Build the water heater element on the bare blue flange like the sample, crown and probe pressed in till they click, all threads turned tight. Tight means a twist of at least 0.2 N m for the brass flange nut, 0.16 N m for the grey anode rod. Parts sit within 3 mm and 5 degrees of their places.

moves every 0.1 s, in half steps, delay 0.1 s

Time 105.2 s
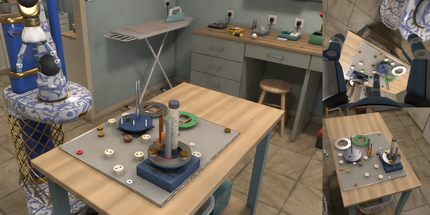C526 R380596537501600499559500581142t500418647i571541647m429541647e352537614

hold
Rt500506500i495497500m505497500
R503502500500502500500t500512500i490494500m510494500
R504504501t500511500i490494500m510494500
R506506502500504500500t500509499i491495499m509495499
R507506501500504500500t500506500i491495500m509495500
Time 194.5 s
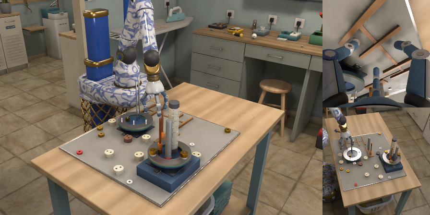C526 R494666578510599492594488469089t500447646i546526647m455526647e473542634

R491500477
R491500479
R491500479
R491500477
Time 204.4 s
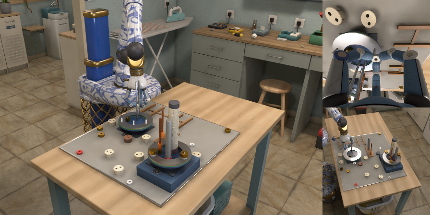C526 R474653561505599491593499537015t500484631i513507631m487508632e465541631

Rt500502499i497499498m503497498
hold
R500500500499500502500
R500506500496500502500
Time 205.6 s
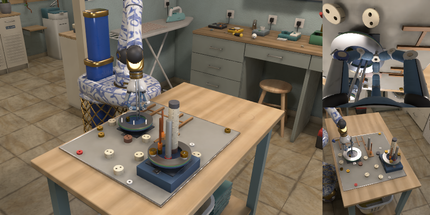C526 R474657561505599487593500538015t500484632i513507631m486507632e465541630

hold
R500502500
R500516500
R500528500
R500522500
R500508500
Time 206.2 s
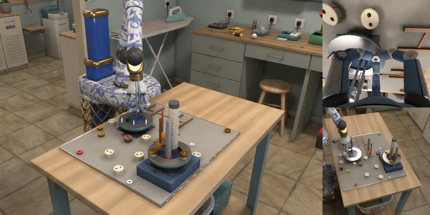C526 R474661561505599487593500538015t500484632i513507631m486507632e466543627

hold
hold
R500498500t500502499i498498499m503499498
R500496500t500501500i499499500m501499500
Rt500499500i501500500m499500500
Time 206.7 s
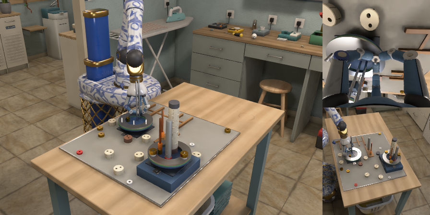C526 R474661561505599487593500538015t500484632i513507631m486508632e466543627

R502494501t500498500i501501500m499500500
R506478502i502501499m498501499
R517462504t500497500i502502500
R549460510500494500500t500494500i505503500m495503500
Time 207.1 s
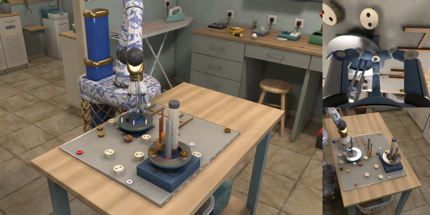C526 R475658561505599487593500538019t500482632i515508631m485508632e465541631

R585470511502488501500t500492500i507504501m493504500
R608486502502482501500i506504501
R620500488500478500500m496503500
R623510478501474498500
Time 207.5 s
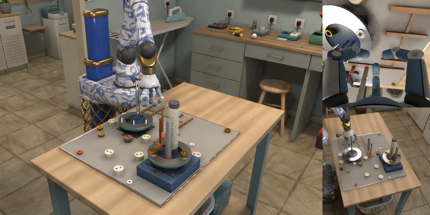C526 R491652563506599488589500545033t500475632i521512632m479512632e469541632

R624516473501472498500
R622520469500472497500e567540460
R622520467498472499500e567546460
R622518467498472499500e563550459
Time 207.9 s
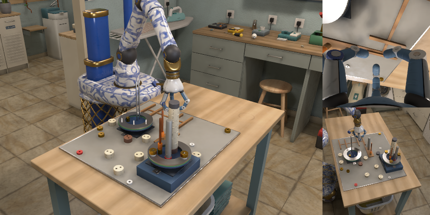C526 R521656556508599490577500564036t500473632i522513632m477513632e486551622

R622520467498472499500
R620520462497472500500
R620520460496472499500
R620520460496472499500
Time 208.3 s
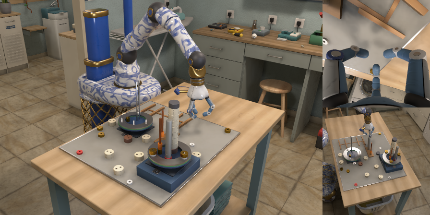C526 R544659550508599491564501577036t500473632i522513632m477513632e496561615

R614518460497474500500
R596516466498478499500
R573514472497482497500
R540506484
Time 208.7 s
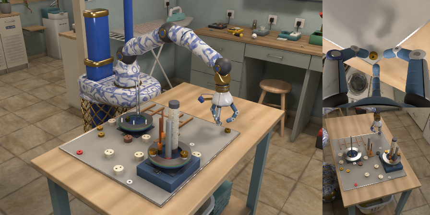C526 R571664542509599492546503589036t500473632i522513632m477513632e510587604

hold
R500500497
hold
hold
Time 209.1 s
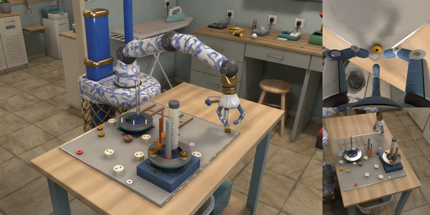C526 R574664541510599491544503590036t500473632i522513632m477513632e511589603

hold
R497520500
R496542499501498498500
R497540497
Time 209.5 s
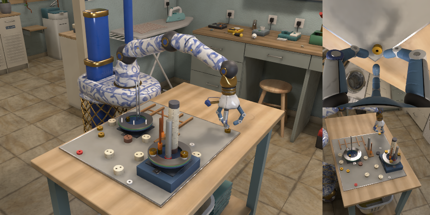C526 R574666540510599491544503590036t500473632i522513632m477513632e511589603

R498526499
R500512500
hold
Rt500500501
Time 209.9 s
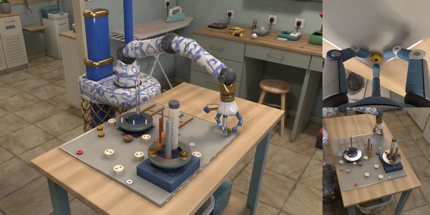C526 R573672540511599492544502590036t500473633i522513632m477513632e511591602

Ri501501501
Rt500504501i499499501m502499501
Rt500506500i497498501m504498501
Ri496498500m504498500
Rt500504499i496498500m505497499
Rt500503500i496498501m505497500
